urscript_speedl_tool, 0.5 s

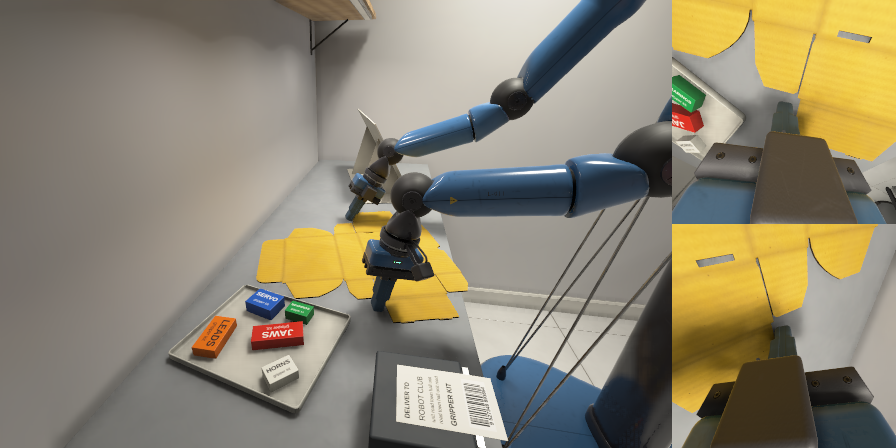R 42 408 902, -50 86 -5, -86 -50 -9, 0. L 80 409 498, -21 98 -2, 97 21 11, 0. Base. Camera 423, 0 44 90, 100 0 0

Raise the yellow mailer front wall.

speedl(in_tool([0.002, -0.097, -0.055, 0.26, -0.10, 0.22]), a=5) # right
rq_move(255) # right
speedl(in_tool([0.003, 0.017, -0.004, 0.00, 0.05, 0.24]), a=5) # left
rq_move(255) # left
set_base([0.000, 0.000, 0.000])
